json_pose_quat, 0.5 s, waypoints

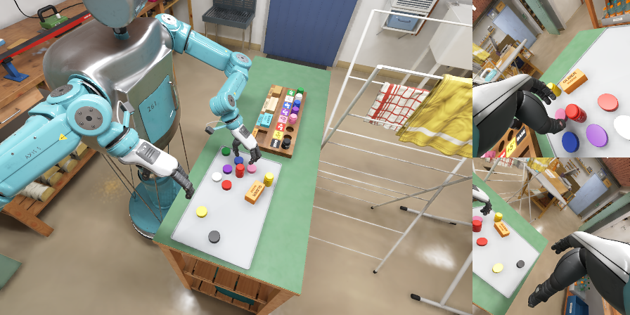R 368 -330 308, 0 0 -100, 100 0 0, 96, tips 15 -12 123, 21 106 124, 4 106 125. L 482 -23 100, 0 0 -100, -98 19 0, 45, tips 15 -17 124, 24 -77 126, 6 -77 125. Base. Camera 602 -576 797, -17 60 -78, 95 32 4
{"right": {"position": [0.368, -0.330, 0.308], "rotation": [0.000, 0.707, 0.707, -0.001], "gripper": 0.096, "thumb": [0.015, -0.012, 0.123], "index": [0.021, 0.106, 0.124], "middle": [0.004, 0.106, 0.125]}, "left": {"position": [0.482, -0.023, 0.100], "rotation": [0.001, 0.637, -0.771, -0.002], "gripper": 0.045, "thumb": [0.015, -0.017, 0.124], "index": [0.024, -0.077, 0.126], "middle": [0.006, -0.077, 0.125]}, "base": [0.000, 0.000, 0.000]}

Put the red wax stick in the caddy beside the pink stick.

{"right": {"position": [0.369, -0.330, 0.308], "rotation": [0.000, 0.707, 0.707, 0.000]}, "left": {"position": [0.475, -0.041, 0.088], "rotation": [0.001, 0.636, -0.772, -0.001], "index": [0.023, -0.077, 0.126], "middle": [0.007, -0.076, 0.125]}}
